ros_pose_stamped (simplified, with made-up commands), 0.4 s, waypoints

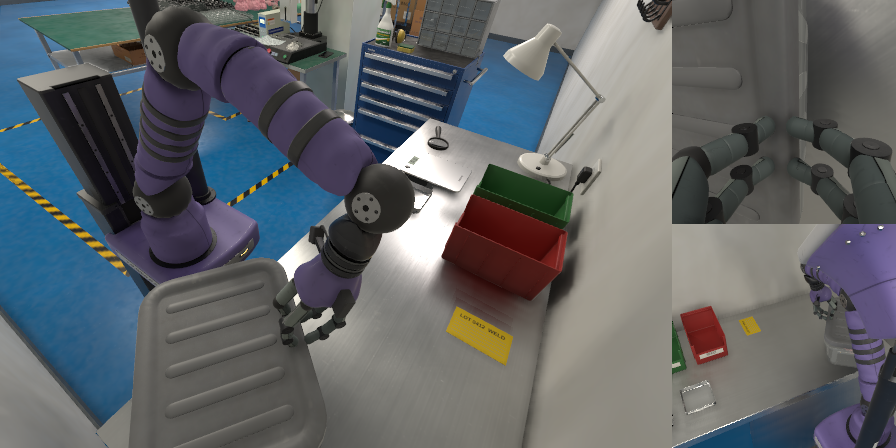R 513 -81 173, -21 -29 -93, 56 75 -36, 7, tips 18 -14 147, 18 10 144, -18 10 145, -18 -16 148. Camera 661 -264 623, -36 63 -69, 83 55 7
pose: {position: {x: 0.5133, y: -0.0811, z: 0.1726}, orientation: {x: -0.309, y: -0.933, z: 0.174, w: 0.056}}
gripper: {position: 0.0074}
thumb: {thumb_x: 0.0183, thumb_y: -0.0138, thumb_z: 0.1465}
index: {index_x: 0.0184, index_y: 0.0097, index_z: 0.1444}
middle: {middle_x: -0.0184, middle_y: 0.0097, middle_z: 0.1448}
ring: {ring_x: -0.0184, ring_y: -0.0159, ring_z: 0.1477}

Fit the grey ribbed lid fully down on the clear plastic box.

pose: {position: {x: 0.5127, y: -0.0736, z: 0.1618}, orientation: {x: -0.308, y: -0.930, z: 0.194, w: 0.054}}
gripper: {position: 0.0000}
thumb: {thumb_x: 0.0183, thumb_y: 0.0194, thumb_z: 0.1251}
index: {index_x: 0.0184, index_y: -0.0307, index_z: 0.1140}
middle: {middle_x: -0.0184, middle_y: -0.0316, middle_z: 0.1141}
ring: {ring_x: -0.0184, ring_y: 0.0312, ring_z: 0.1130}
